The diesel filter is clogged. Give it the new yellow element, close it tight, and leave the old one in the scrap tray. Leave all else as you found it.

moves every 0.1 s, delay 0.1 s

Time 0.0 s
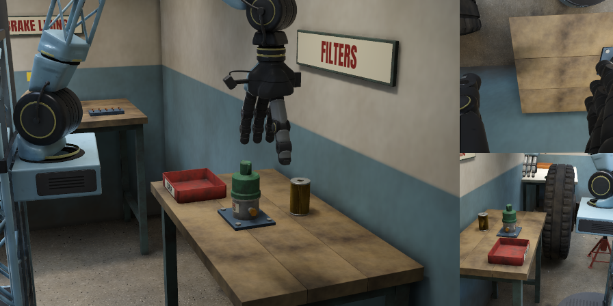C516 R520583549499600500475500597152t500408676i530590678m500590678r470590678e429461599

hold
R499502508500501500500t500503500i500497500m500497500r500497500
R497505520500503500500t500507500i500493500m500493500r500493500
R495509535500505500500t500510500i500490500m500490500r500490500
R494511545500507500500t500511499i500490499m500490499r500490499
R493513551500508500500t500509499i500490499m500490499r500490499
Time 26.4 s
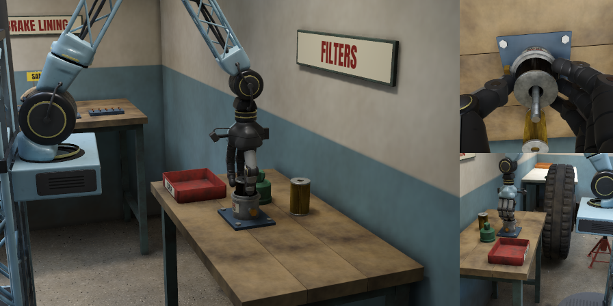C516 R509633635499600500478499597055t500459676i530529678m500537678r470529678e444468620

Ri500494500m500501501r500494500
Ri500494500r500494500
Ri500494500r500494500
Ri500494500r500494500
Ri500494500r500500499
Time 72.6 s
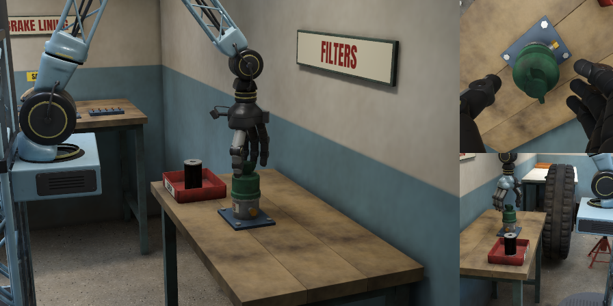C516 R509621634500600500537500593099t500438676i530559678m500560678r470560678e435464619

R501526500t500504500i500496500m500496500r500495500
R500515500i500496500m500496500r500495500
Rt500502500i500495500m500496500r500495500
Rt500502500i500495500m500495500r500495500
Rt500503500i500495500m500495500r500495500
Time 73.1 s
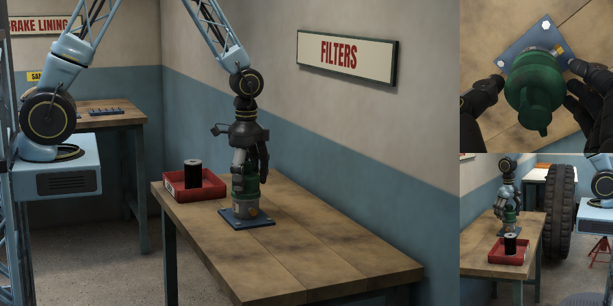C516 R510632635500600500537500593089t500442676i530552678m500554678r470553678e443468621

Rt500505500i500495500m500495500r500495500
Ri500495500m500495500r500495500
Rt500505500i500495500m500495500r500495500
Rt500505500i500495500m500495500r500495500
Rt500505500i500495500m500500499r500495500
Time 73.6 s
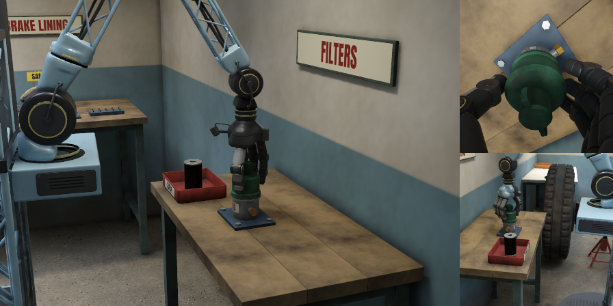C516 R509632635500600500537500593076t500448676i530544678m500547678r470545678e443468621

Rt500499500i500495500r500495500
Rt500499500i500495500r500495500
Ri500495500r500495500
Ri500494500r500495500
Ri500494500r500495500
Ri500499500r500495500
Rm500500501r500494500
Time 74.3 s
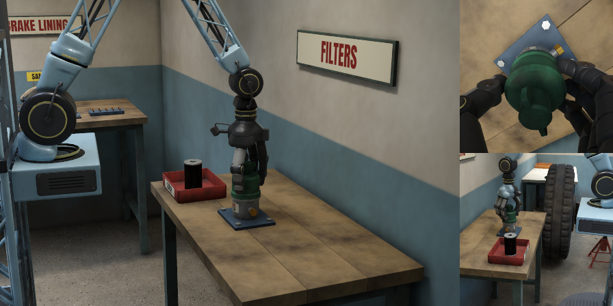C516 R509632635500600500537500593077t500448676i530536679m500548677r470535678e443468621

Rt500508499i500495499m500496500r500497499
Rt500519498i500489498m500491500r500492498
Rt500528495i500484496m500486498r500487496
R500500500500507500500t500528494i500484496m500486498r500486496
R500500500500518500500t500529494i500482496m500484498r500484496
R500500500500530500500
R500500500501538500500
R500500500501543500500
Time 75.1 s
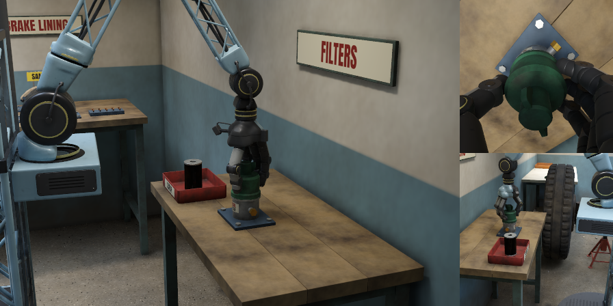C516 R509632634500600500557500582072t500451676i530535678m500546678r470534678e442468623

R500500500500544500500
R500500501500539500500
R500500501500532500500
R500500501500526500500e497501513
R500500501500522500500
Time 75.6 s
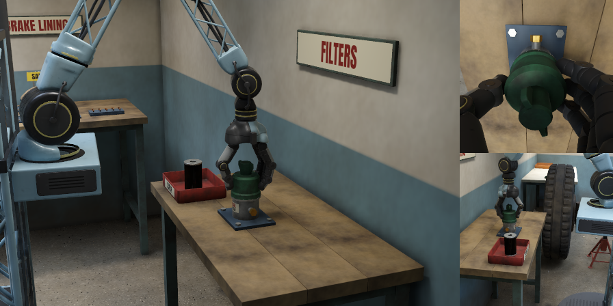C516 R509632634500600500596500527071t500451676i530534679m500546678r470534678e441469630

R500500501500517500500
R500500501500513500500
R500500501500511500500
R500500501500510499500
R500500501500510500500
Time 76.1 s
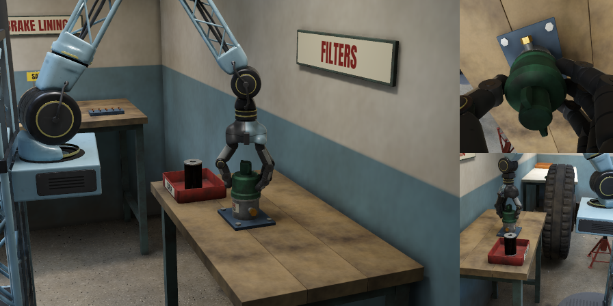C516 R509632634500600500600500498071t500451676i530534678m500546678r470534678e440469634

R500500501500510500500
R500500501500511500500
R500500501501511500500
R500500500500510500500
R500500500500499500500i500487496r500482496
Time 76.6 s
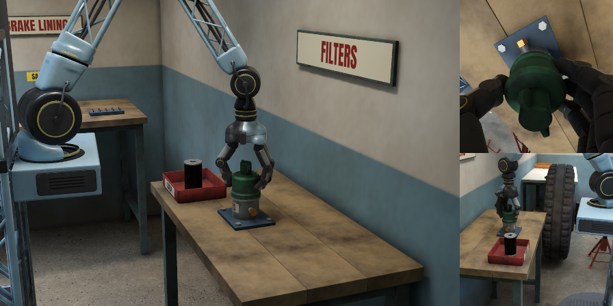C516 R510632635500600500598500482071t500451676i530532678m500545678r470535678e440469636

hold
hold
hold
hold
Rt500523496i500490497m500488498r500486497
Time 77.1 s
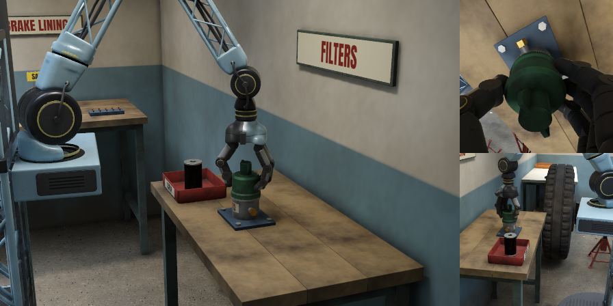C516 R510632635500600500598500483071t500451676i530532678m500545678r470535678e440469636

R500499499t500509499i500496499m500495500r500494499
Rt500499500i500501500m500501500r500501500
hold
Ri500501500m500501500r500501500
R500497500t500499500i500501500m500501500r500501500
R499487500t500498500i500502500m500503500r500502500
R499475500t500494500i500508500m500506500r500508500
R499461500t500490500i500516499m500509500r500517499
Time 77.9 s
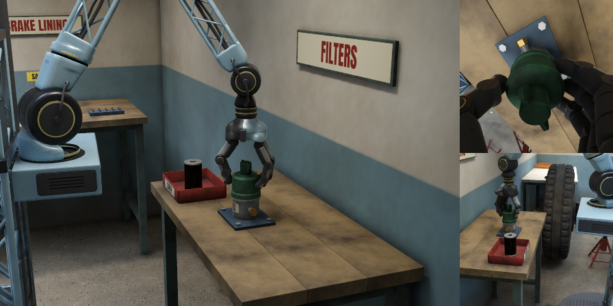C516 R510629635500600500598500483077t500448676i530535679m500548678r470538678e439469635

R500452500t500489500i500521499m500511500r500519499
R498448500t500489500i500520500m500511500r500516500
R494449498t500489500i500516500m500511500r500513500
R487452496t500488500i500512500m500511500r500511500
R481456495t500486500i500511500m500512500r500511500
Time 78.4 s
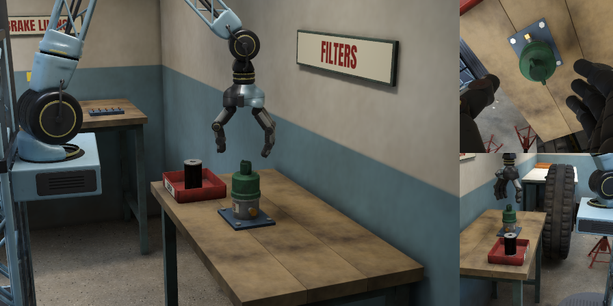C516 R508604634500600500598500483107t500433676i530561678m500563678r470561678e422460627

R480466495t500488500i500511500m500512500r500511500
R485477496t500488500i500512500m500512500r500512500
R493490498t500490501i500512500m500512500r500512500
R497497499t500491501i500512500m500510500r500512500
Rt500492501i500510500m500507501r500511500
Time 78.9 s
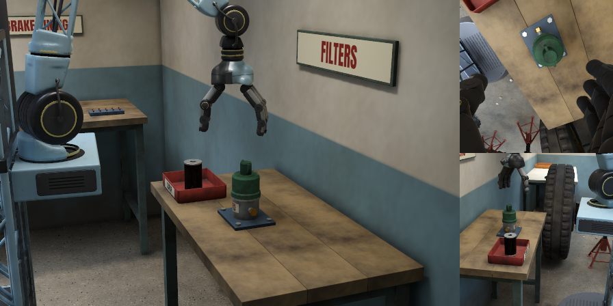C516 R501591632500600500598500483143t500416676i530579679m500582679r470579678e406455618

Rt500495500i500507500m500507500r500510500
Rt500495499i500506500r500506500
Rm500502499
hold
hold
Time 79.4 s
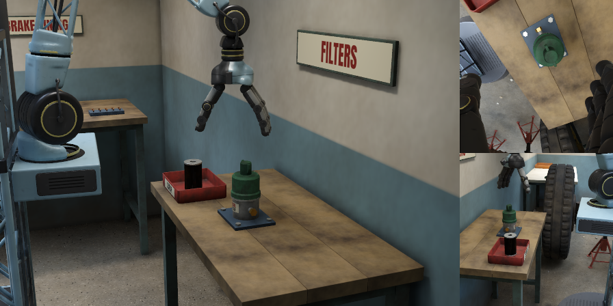C516 R501591632500600500598500483152t500408676i530590678m500590678r470591678e407455618

hold
hold
hold
hold
hold
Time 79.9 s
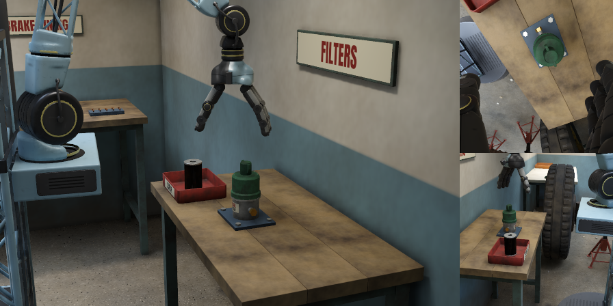C516 R501591632500600500598500483152t500407676i530590678m500590678r470591678e407455618

done
